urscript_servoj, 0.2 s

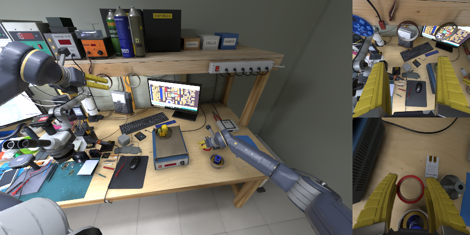R joints 58 16 -75 78 -153 65 8, 728 33 73, 47 36 -81, 61 -79 0, 67. L joints 142 94 -111 133 -149 105 -147, 469 561 515, 74 29 -61, 46 -88 15, 110. Camera 102 29 740, 76 27 -59, 34 -94 0
servoj([1.0154, 0.2788, -1.3089, 1.3603, -2.6706, 1.1270, 0.1331]) # right
rq_move(101) # right
servoj([2.4752, 1.6433, -1.9328, 2.3130, -2.6049, 1.8286, -2.5704]) # left
rq_move(0) # left

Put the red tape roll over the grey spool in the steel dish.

servoj([1.0574, 0.3016, -1.2813, 1.2814, -2.5698, 1.1030, 0.0411]) # right
rq_move(119) # right
